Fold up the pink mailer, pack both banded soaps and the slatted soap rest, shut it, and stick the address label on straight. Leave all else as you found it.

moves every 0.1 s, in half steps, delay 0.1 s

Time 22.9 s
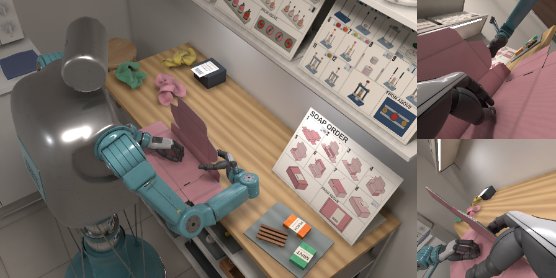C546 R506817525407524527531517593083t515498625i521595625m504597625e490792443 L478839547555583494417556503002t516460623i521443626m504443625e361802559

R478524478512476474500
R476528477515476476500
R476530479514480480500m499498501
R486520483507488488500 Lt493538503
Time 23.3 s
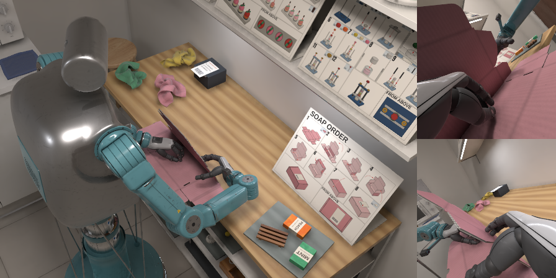C546 R501823519409539515518502598084t515498625i521596625m504597625e490793442 L478839547555583494417556503002t516459622i521443626m504443625e361802559

R507504486504494493500t500501500m500499501
R538484485503498493500t500505501i500496501m500496500 Lt492538503
R563470487504500493500t500506501 Lt492539503
R580468489506500490500
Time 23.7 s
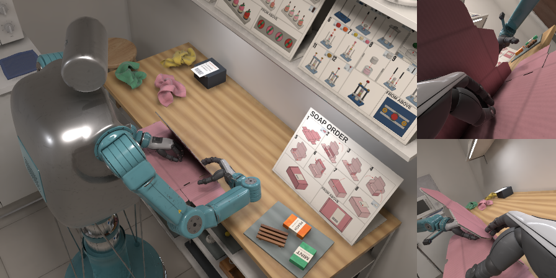C546 R508820516411543515515498599079t515501625i521595626m504596625e493790443 L478839547555583494417556503002t516460622i521443626m504443625e361802559

R591474495506500490500t500503500i500497500 L491532504503500512500t492539503
R601480501505500488500t500502500 L495530503504502518500t492540503
R577488494507504486500t500502500i500498500m500499500 L499530502504502524500
R519502477506510480500t500503500i500497500m500498500 L499530502504500524500
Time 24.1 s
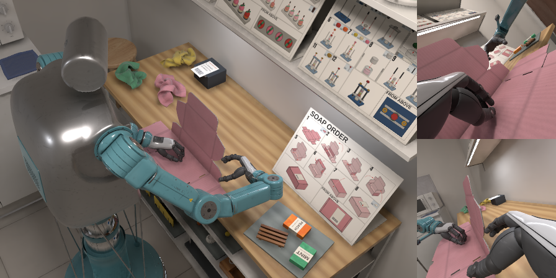C546 R527816515415550518516491598074t515504625i521592626m504594625e504781451 L479839547550587494413550504003t516461623i521443626m504443625e363802559

R472516459505514476500 L499532502504500524500t493539502
R449522448507518476500t500503500i500497500m500498500 L499532502504500526500
R442522448509520475500t500497499i501500499m500496500 L500532502502500526500
R436520456510518473500t500502499i501495499m500491500 L500532502502500526500t494536502
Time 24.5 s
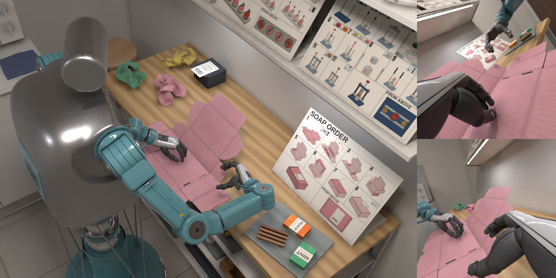C546 R518821505429563531526483595068t515507625i521589626m504592625e490789429 L480839547537593494407538504007t515465624i521443626m504443625e369803558

R431518467513516470500t500499500i501500500m500499500e405514413 L499534502504500526500t494534502
R428518484515514470500t500512499i500492500m500496499 L495534503505500519500t494532502
R427516495516510472500t500502500i500496500m500497500 Lt495530501
R424514502516508472500m500495500 Lt495528501
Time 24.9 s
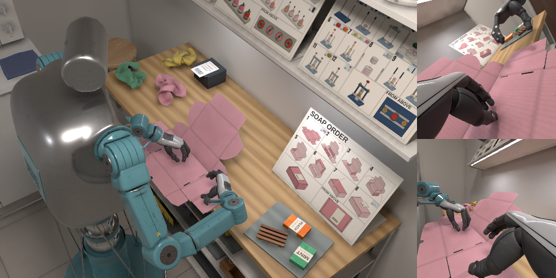C546 R504824501448573544530467590057t515512625i521583625m504586625e469792414 L482838547528596495404529504010t514468626i521443626m504443625e374804558

R422514502516508472500t500503500i500496500m500495501 Lt496526500
R422514502516510472500t500503500m500495500 Lt496525500
R425516503515510470500i500495500m500495500 Lt496524500
R425516503515508470500t500503500m500496500 Lt496523501
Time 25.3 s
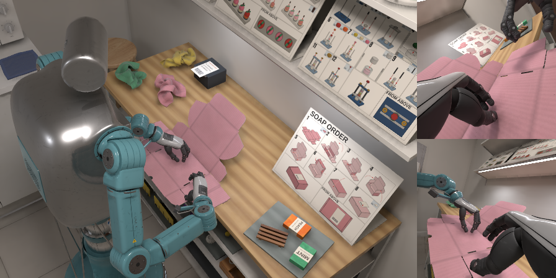C546 R488827501469577556526450583051t515514625i521579625m504580625e446792410 L481839547528596495404528504009t514467624i521443626m504443625e373804558

R422516502515508470500t500506499i500496499 Lt496522502
R422516502515510470500t500501500i500498500 Lt496521503
R427516503516510472500t500501500m500499500e411472505 Lt496520503
R453510503510506481500t500507499i500495500m500496499e452478497 Lt497519503
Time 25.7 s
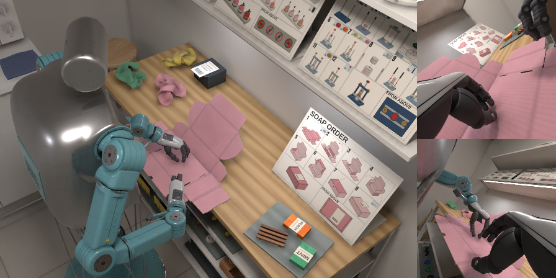C546 R473830502490574566519436574046t515516624i521576625m504578626e423788411 L481839547528596495404528504008t515466624i521443626m504443625e373804558

Rt500502500i500499500m500499500 Lt497519503
Rt500501500i500501500 Lt497518503
R502502501500498500500t500497500
Rt500498500 Lt497517503
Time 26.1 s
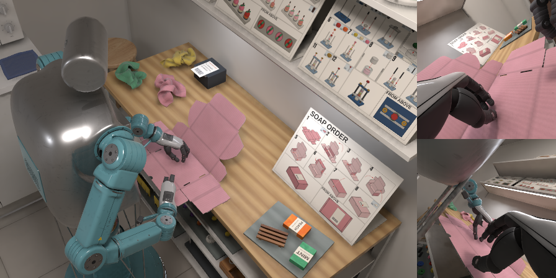C546 R471831502493573568518434573042t515519624i521575625m504576625e422787411 L481839547528596495404528504007t515465624i521443626m504443625e373804558

Lt497517503
Lt497516504
hold
Lt497516503
R503502503 Lt497516502
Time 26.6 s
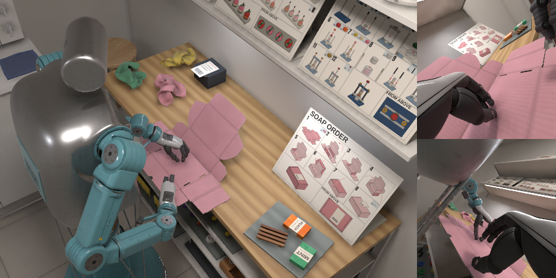C546 R471831502493573568517434573043t515518624i521576625m504576625e422787411 L481839547528596495404528504006t515464625i521443626m504443625e373804558

Lt497516502
hold
Lt497515503
hold
R495514505e500500502
R480540513504504501500e499502506 Lt497515502
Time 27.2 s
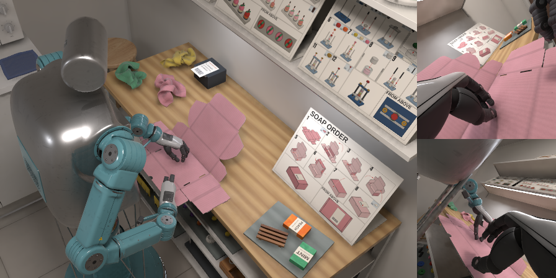C546 R471831503493573568517434573043t515518624i521576625m504576625e422787411 L481839547527596495404528504006t515463625i521443626m504443625e373804558

R473558523504506501500t500499500i500501500e503510512
R473560535504506501500e509518519
R485546549t500498500i500502500m500502500e521522520
R498526562500502500500t500498500e538526520
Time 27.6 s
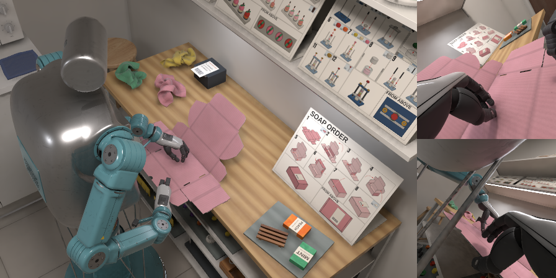C546 R465842508495571570520432570044t515517624i521577625m504576625e424790415 L481839547527596495404527504005t515463624i521443626m504443625e373804558

R508498558t500496500i500504500m500504500e539518509 Lt498515502
R512460534496500501500
R513436513494498501500t500496500i500504500m500504500
R518434508492500502500t500497500i500503500m500503500
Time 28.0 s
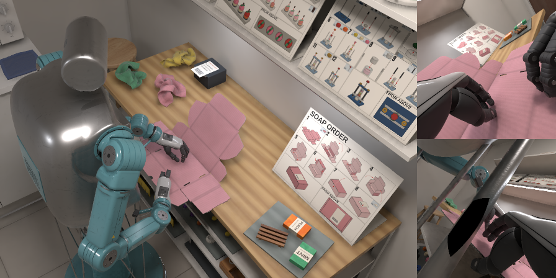C546 R466839518495572569521433571053t516512624i521580625m504580626e433791412 L481839547527596495404527504006t515463624i521443626m504443625e373803558

R526442514490502500500t499497500i500504500m500504500
R531448519490502500500t498498500i500504500m500504500e588492471
R534456521492502500500t498498500i500505500m500505500e535506502
R537468524490504500500t498498500i500505500m500505500e481522533
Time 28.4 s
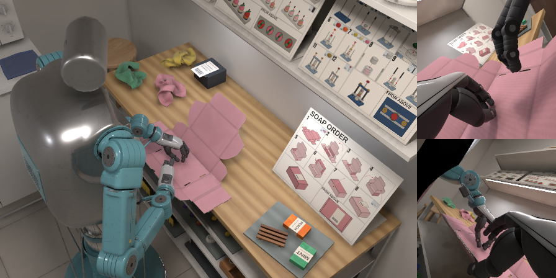C546 R471828521495577564522438576065t516505624i521585625m504585626e446790407 L481839547527596496404528504005t515462623i521443626m504443625e373804558

R539478524486504501500t497498500i500505500m500505500e463530552 Lt498516504
R540484523482504502500t497498500i500505500m500505500
R536494522480504501500t496499500i500505500m500505500
R524508515475506500500t496500501i500504500m500504500
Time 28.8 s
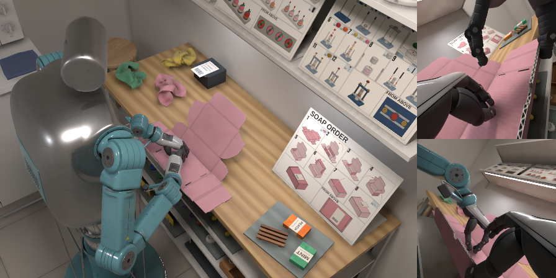C546 R478823525496583556524446581078t517498624i522591625m504591626e440796418 L481839547528596496404528504002t515460623i521443626m504443625e373804558

R513520509473508500500t495499501i500505500m500505500 Lt498519504
R508526508471510501500t494499501m500504500e484514545 Lt498520504
R506528509472510503500t494499500i500505500m500505500e499514537
R509530510472510503500t495500500m500504500e506514535 Lt498521503
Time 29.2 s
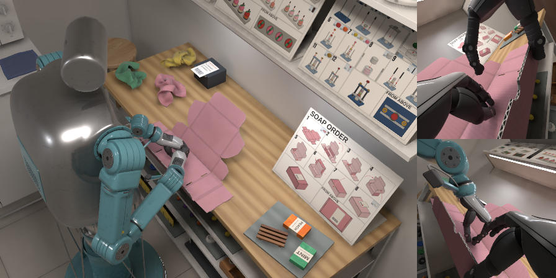C546 R480827527499592540530462588089t515493624i522596625m504596626e436800428 L481839547528596496404528504002t515460624i521443626m504443625e373804558

R506530509470510503500t497499499i499504500m500505499e509512539 Lt498522503
R508528506468512503500i499503500m500504500e512512540
R505528505468514505500t499499500i500504500m500505500e516512539 Lt498522504
R505528505468514505500e520512541 Lt498523504
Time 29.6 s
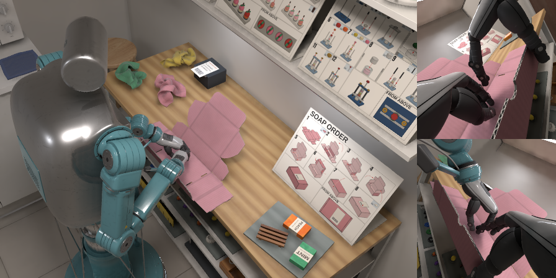C546 R481832527500598519539482590096t513490623i521601625m504602625e438802436 L481839547528596496404528504003t515461623i521443626m504443625e373804558

R507526503469514507500t500499500i500503499m500503500e524510540
R507526503469516507500t501501500i500502499m500503500e530508540
R502528501473512506500e534506531 Lt499524503
R498532500481506507500t502503501e536504512
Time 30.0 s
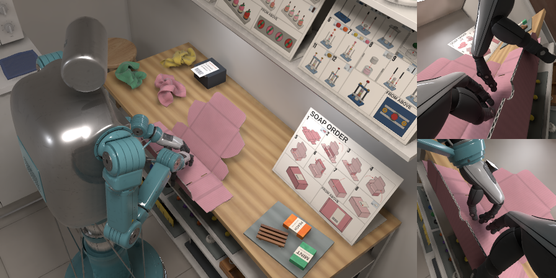C546 R483837527497600498550503587096t513485622i521602625m504606626e444804443 L481839547528596496404528504003t515461624i521443626m504443625e373804558

R496530499489502505500e531502499 Lt499524503
R496522499493498504500t502503501
R497522497495498503500 Lt499525504
Rt502505500
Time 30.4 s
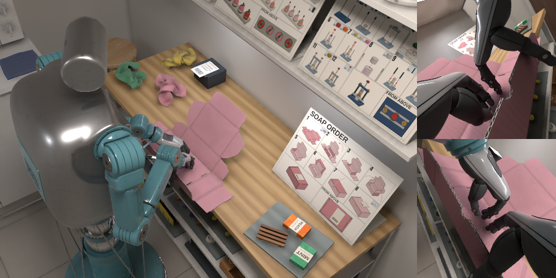C546 R482838526496600493551508585096t515487622i521601626m504607625e448804443 L481839547528596496404528504004t515461623i521443626m504443625e373804558

Rt501505501
R498522499
Rt500504501 Lt499526503
Rm501499501
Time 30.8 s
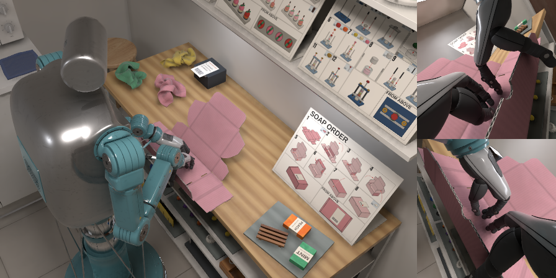C546 R482838526496600493552508585096t516489622i521601626m504607625e448804443 L481839547528596496404528504004t515462624i521443626m504443625e373804558

Lt500526503
hold
Lt500526504
Le494502483
hold
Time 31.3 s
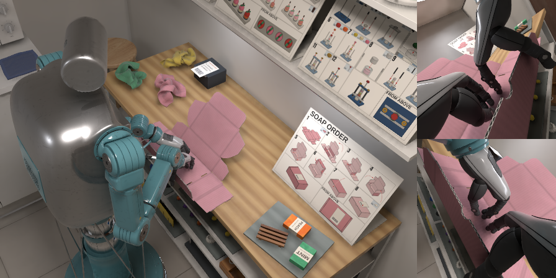C546 R482838527496600493552508585096t516492623i521601626m504607625e448804443 L481839547528596496404528504004t515462623i521443626m504443625e373804557

Le494500485
Rm500499501
Lt499526504
L490530500
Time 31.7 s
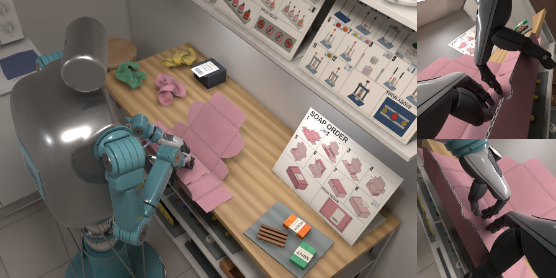C546 R482838527496600493552508585096t516492623i521601626m504606625e448804443 L481839547528596496404528504004t515462624i521443626m504443625e373804555

Rt499501501
Rm500499500
L488530503499500506500t500529503i500497500m500497500
Rt500504501 L481514515487496505500t500530503e483496523
L469498532475490506500t500531503e469492536
Rt500503500 L449494553468484503500t499532501i500496500m500496500e449486543
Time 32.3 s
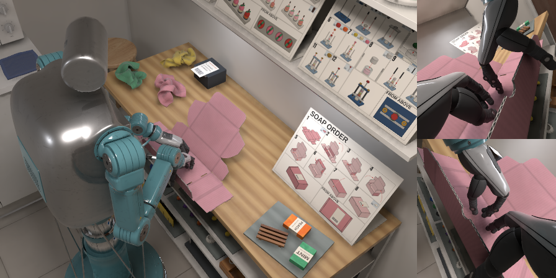C546 R482839527496600493552508585096t515492623i521601626m504606625e448804443 L479838550527596488404527498020t518475627i521440626m504440625e371803559

L435496565466484502500t497520499i500499500m500499500e430478550
L428500570466484502500t497513498i500495500m500495500e423468555
Rt500501500m500499501 L427498573465484500500t498512498i500494499m500494500e422460560
L429494572465484500500t500503500i499500498m500497499
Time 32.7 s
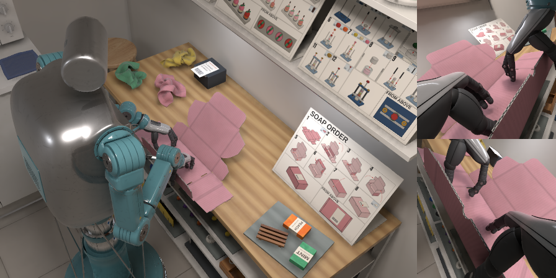C546 R483839527496600493552508585096t515493623i521601626m504606625e448804443 L464836563529590468405523480046t515497625i521436625m504435625e355797570

L428494570465484500500t501489501i499504498m500499499
Rt501500501m501500502 L428498570465484500500t500503499i500494500m500494500
L429498566465484500500t500500499i500489502m500491501
L431498531465484500500t500499498i501488501
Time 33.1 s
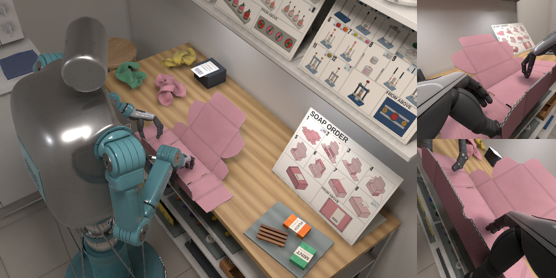C546 R483838527497600494552507585096t516491623i521602626m504606626e448804443 L449835577534579450408516464051t515497625i521431625m504429625e341784584

L439502486465484500500t500493499i500491500m500493500
L479506456465484500500t500490500i500495500
Rt500502500 L526508453466484502500t500499500i500498500m500498500e511536460
L564510485469486501500t499500500m500499500
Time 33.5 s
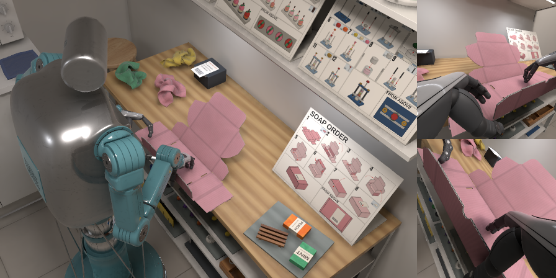C546 R483838527497600494552507585096t516491623i521602626m504606626e448804443 L444835570541565436413505450051t515489625i521423625m504423625e336782580

Rm500501500 L581508522475488500500t500501500i500498500m500497500
Rt499501500 L591506520485492499500i500494500m500494500
L592504488t500498500i500495500m500495500
Rt499500500m500502500 L571502446t500501500i500493500m500493500
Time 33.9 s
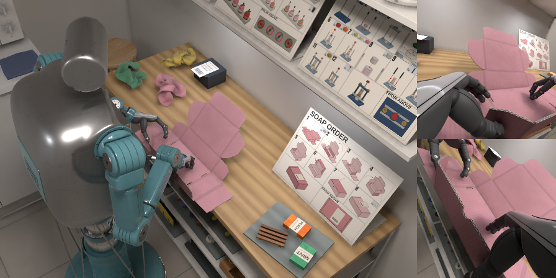C546 R483839527497600494552507585096t516493623i521602625m504606625e448804443 L462836571545557431416499445058t515491625i521419625m504418625e351792579

L542502418500500502500t501500500i500497500m500497500
L517502426t502505500i500494500m500494500
L503502454t502503500i500498500m500498500
L499502480t501508500i500494500m500495500
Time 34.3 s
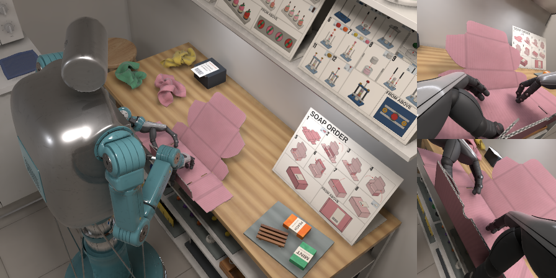C546 R482839527497600494552507585096t516492623i521602625m504606625e448804443 L468836558544557431416499445064t515492625i521413625m504413625e355797570

L499502496500498498500t501508499i500496500
Rm500501501 L501504531494492491500t501509499
L499506574488482484500t501509499e492484535
L481508601490480484500t501506499e482484521
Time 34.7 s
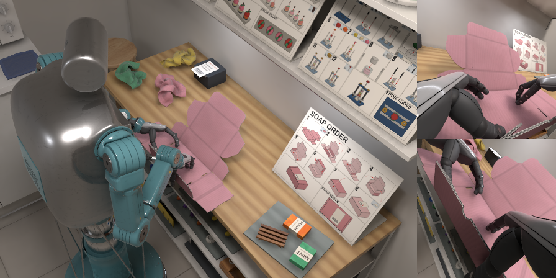C546 R482839527497600494552507585096t515492623i521602625m504607625e448804442 L468836564552551431420501440074t516499624i521409625m504410625e354796573

L460510602493484487500t500502500e477490497
L452508592496490491500t500497500e478494493
L454504585t499496501e486494501
L481504583
